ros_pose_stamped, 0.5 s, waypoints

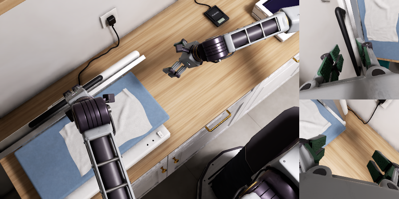R 633 92 245, 55 33 -77, 50 -86 -1, 111. L 604 492 500, 63 0 -78, -78 0 -63, 46. Camera 164 512 1377, 32 -20 -93, -61 -79 -4
right_pose: {position: {x: 0.6327, y: 0.0924, z: 0.2453}, orientation: {x: -0.908, y: -0.243, z: -0.329, w: 0.091}}
right_gripper: {position: 0.1115}
left_pose: {position: {x: 0.6042, y: 0.4917, z: 0.4995}, orientation: {x: -0.666, y: 0.668, z: -0.235, w: 0.234}}
left_gripper: {position: 0.0459}

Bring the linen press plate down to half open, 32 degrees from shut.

right_pose: {position: {x: 0.6328, y: 0.0922, z: 0.2455}, orientation: {x: -0.908, y: -0.243, z: -0.329, w: 0.091}}
left_pose: {position: {x: 0.6321, y: 0.4912, z: 0.4646}, orientation: {x: -0.667, y: 0.669, z: -0.234, w: 0.232}}
left_gripper: {position: 0.0416}
